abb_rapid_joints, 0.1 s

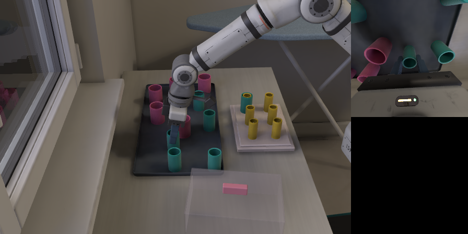R joints 10 41 85 0 43 0, 703 -110 56, 18 -3 -98, 17 99 0, 36. Torso joints 372. Camera 796 889 821, -8 -82 -57, -99 13 -4
MoveAbsJ [9.7,41.4,85.3,0.0,42.8,0.2], vmax, fine, tool0;
g_MoveTo 36.2;
Set_torso [372.1];

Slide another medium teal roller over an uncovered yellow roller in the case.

MoveAbsJ [9.7,40.7,85.1,0.0,43.7,0.2], vmax, fine, tool0;
g_MoveTo 32.4;
